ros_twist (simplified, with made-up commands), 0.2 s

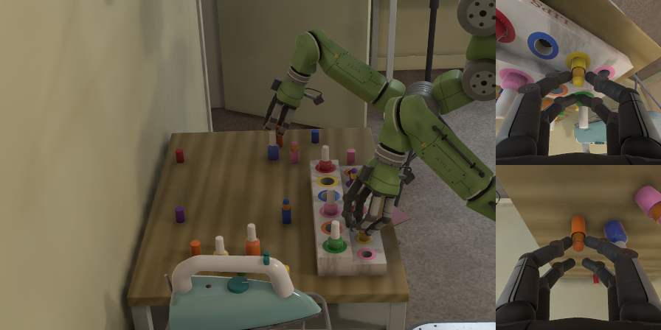R 570 -316 62, 43 -1 -90, -1 100 -1, 14, tips 18 -15 146, 18 16 146, -18 13 146, -18 -13 146. L 388 153 72, 37 21 -90, -47 88 1, 17, tips 18 16 146, 18 -16 146, -18 -8 143, -18 9 144. Base. Camera 530 1343 946, 6 -85 -52, -100 -4 -5

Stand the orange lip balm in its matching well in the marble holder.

right_twist: {linear: {x: 0.000, y: 0.000, z: 0.000}, angular: {x: 0.00, y: 0.00, z: 0.00}}
right_gripper: {position: 0.004}
right_thumb: {thumb_x: 0.000, thumb_y: 0.037, thumb_z: -0.015}
right_index: {index_x: 0.000, index_y: -0.055, index_z: -0.023}
right_middle: {middle_x: 0.000, middle_y: -0.041, middle_z: -0.025}
right_ring: {ring_x: 0.000, ring_y: 0.046, ring_z: -0.025}
left_twist: {linear: {x: 0.011, y: -0.001, z: 0.104}, angular: {x: 0.00, y: 0.00, z: -0.02}}
left_gripper: {position: 0.027}
left_thumb: {thumb_x: 0.000, thumb_y: 0.013, thumb_z: 0.000}
left_index: {index_x: 0.000, index_y: -0.012, index_z: 0.000}
left_middle: {middle_x: 0.000, middle_y: -0.037, middle_z: 0.008}
left_ring: {ring_x: 0.000, ring_y: 0.032, ring_z: 0.008}
cmd_vel: {linear: {x: 0.000, y: 0.000}, angular: {z: 0.00}}
